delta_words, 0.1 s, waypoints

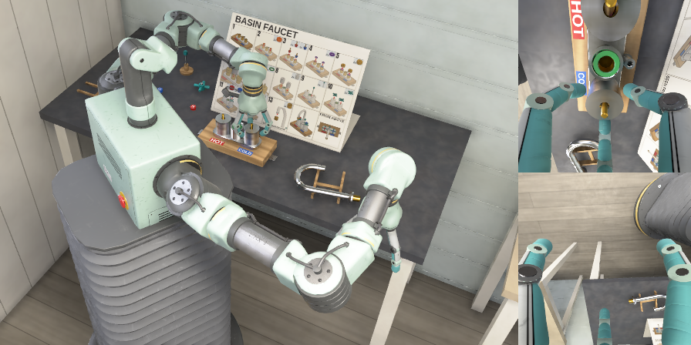R 299 1098 882, 0 100 0, -52 0 85, 142, tips 0 -82 147, 71 41 147, -71 41 147. L 20 1272 1468, 0 100 0, -12 0 99, 58, tips 0 37 147, 32 -18 147, -32 -18 147. Base. Camera 2205, 2 71 71, 100 -3 0

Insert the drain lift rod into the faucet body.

R tipaway 0t500500500 L left 20 up 60 away 30 tipaway 0 close 25t500488500i490506500m511506500 B501500500
